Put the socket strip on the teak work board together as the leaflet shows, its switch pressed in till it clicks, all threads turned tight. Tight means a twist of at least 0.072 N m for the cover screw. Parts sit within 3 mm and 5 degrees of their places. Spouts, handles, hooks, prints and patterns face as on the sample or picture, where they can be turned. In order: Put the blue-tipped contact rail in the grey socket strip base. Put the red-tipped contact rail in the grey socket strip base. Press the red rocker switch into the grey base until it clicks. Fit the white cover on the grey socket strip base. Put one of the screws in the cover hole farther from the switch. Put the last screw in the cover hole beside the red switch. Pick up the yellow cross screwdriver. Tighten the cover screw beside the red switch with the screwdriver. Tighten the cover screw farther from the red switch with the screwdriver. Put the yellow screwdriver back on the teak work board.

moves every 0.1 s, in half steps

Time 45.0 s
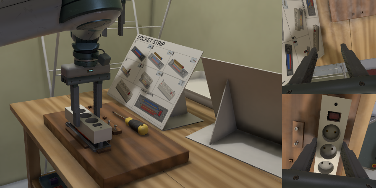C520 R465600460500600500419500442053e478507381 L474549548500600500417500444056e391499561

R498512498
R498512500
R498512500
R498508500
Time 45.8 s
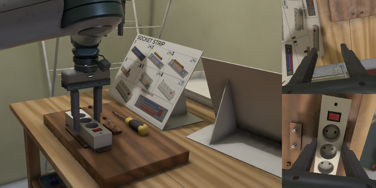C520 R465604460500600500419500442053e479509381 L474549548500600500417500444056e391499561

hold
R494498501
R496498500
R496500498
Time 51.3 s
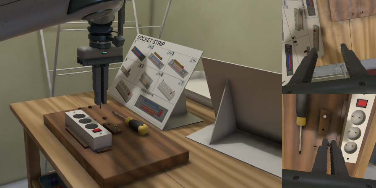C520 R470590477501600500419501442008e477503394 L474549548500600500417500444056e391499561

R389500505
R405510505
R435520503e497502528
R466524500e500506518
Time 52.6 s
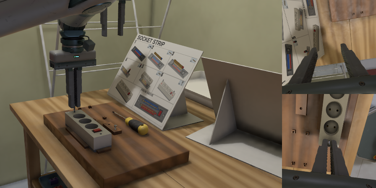C520 R452595478500600500419500442008e475502401 L474549548500600500417500444056e391499561

R498502498
R496500498
R496502498
R498504498
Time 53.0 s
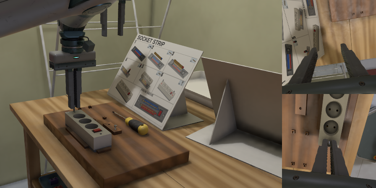C520 R452595478500600500419500442008e475502401 L474549548500600500417500444056e391499561

R500506500
R500510500
R498510500
R498512498
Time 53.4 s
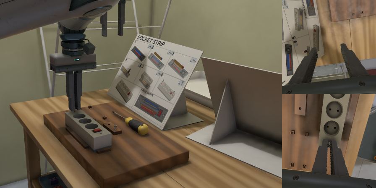C520 R452597478500600500419500442008e476503401 L474549548500600500417500444056e391499561

R496510498
R498510498
hold
hold
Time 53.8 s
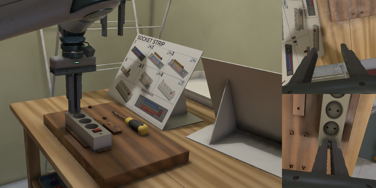C520 R452599478500600500419500442008e476504401 L474549548500600500417500444056e391499561

hold
R498498500
hold
R498498500500500500512
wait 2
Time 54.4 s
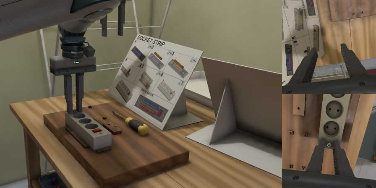C520 R452599478500600500419500442020e476505401 L474549548500600500417500444056e391499561

hold
R498496498500500500506 L498498496
R498486498 L501502488
R502476496 L505506474
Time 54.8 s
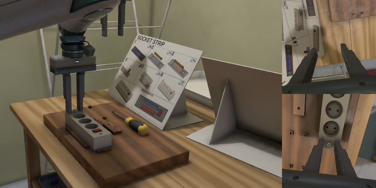C520 R452598478500600500419500442026e476504401 L474549547500600500417500444056e391499560

R523468491 L514516449
R550470484 L521524424
R582480473 L529530407
R602490468 L529532407e543512457
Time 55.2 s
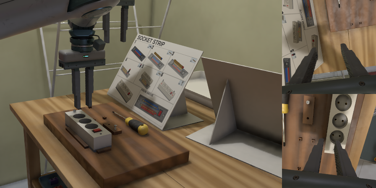C520 R461593476500600500419500442026e476503396 L478554534500600500417500444056e396501557

R613496463 L523526424
R613500465e509520455 L514516447
R596510469500502498500 L505506472
R577522477
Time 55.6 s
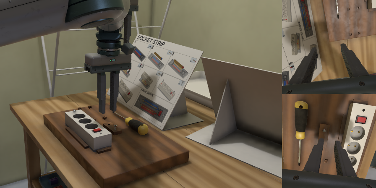C520 R480594470499600500418500442026e478507387 L481557526500600501417501444056e400502552

R548528485
R523530493
hold
R498508500
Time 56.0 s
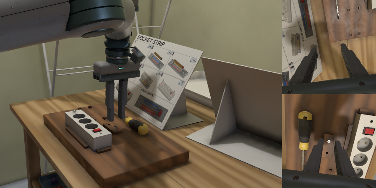C520 R485599468500600500418500443026e479511386 L481557526500600500417500444056e400502551

hold
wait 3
L496498502
hold
hold
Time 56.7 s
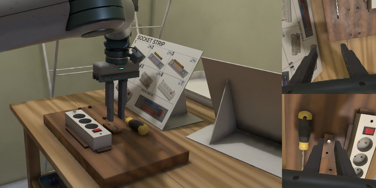C520 R485599468500600500418500443026e479511386 L481557526500600500417500444056e400502552

hold
L498498500
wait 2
R498504500
R498510500
R498522500
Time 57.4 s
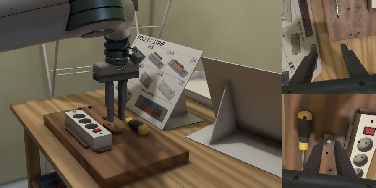C520 R485600468500600500418500443026e480511386 L481557526500600500417500444056e400502552

R498530500
R498530500
R498522500
R498510500
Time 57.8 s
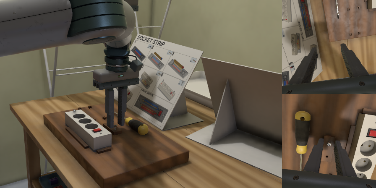C520 R485605468500600500418500443026e480514387 L481557526500600500417500444056e400502552

hold
hold
R498498500500500500474
hold
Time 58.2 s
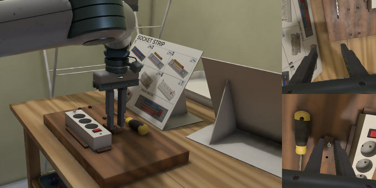C520 R485606468500600500418500443009e480514387 L481557526500600500417500444056e400502552

hold
hold
R498496500 L498498498
R498486500 L501502488
R498470500 L505508474
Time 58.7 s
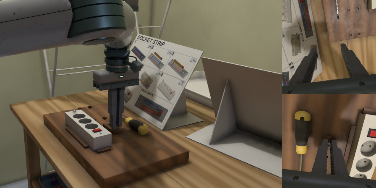C520 R485605469500600500418500443008e480514387 L481557525500600500417500444056e400502551

R498444498 L514518447
R495422491e489458491 L523526424
R488418468 L530532401
R479432437 L533536391500498500500e553518428
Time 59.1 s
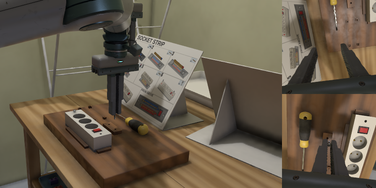C520 R484593466500600500418500443008e479508384 L486562512500600500417500444056e406504545

R472460408 L533538387e551518421
R468482394 L535540385e552524415
R468500396 L533548389e550534417
R472510410 L532558399e543538422
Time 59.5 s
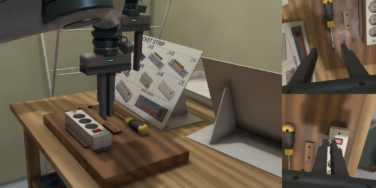C520 R479590448500600501418501443008e476505367 L492570492500600500418500443056e415507531

R481518441 L526578418e535548440
R487522470 L517596442e531558457
R493516491 L508606467e522564480
R496508500 L504604484e515564494
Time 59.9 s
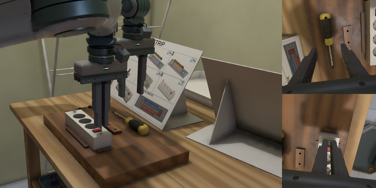C520 R478593442500600500418500443008e476507360 L496586482500600500418500443056e420516523

L498582496e508548501
L496556498e506534499
L496526500e502520500
L496508500498500500500
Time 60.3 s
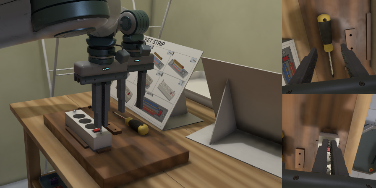C520 R477593442500600500418500443008e476507359 L496596481500600500418500443056e421522523

L498500502
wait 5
R496498502
hold
hold
R498500502
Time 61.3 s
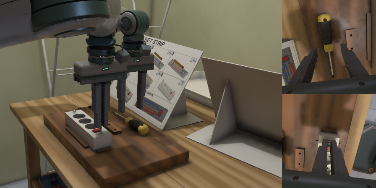C520 R477593442500600500418500443008e476507360 L496596481500600499418500443056e421523524

R498504502
R498506504
R498506504
hold
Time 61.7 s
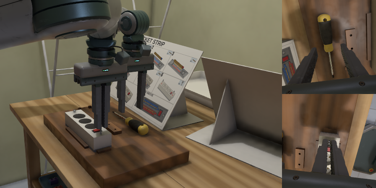C520 R477594443500600500418500443008e476507360 L496596481500600499418500443056e421523524

R494502499
hold
R496502498
R498504500
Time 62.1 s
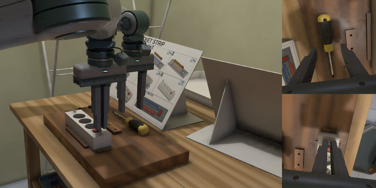C520 R477595443500600500418500443008e476508360 L496596481500600499418500443056e421523524

R500508502
R498510502
R498510502
R498510500
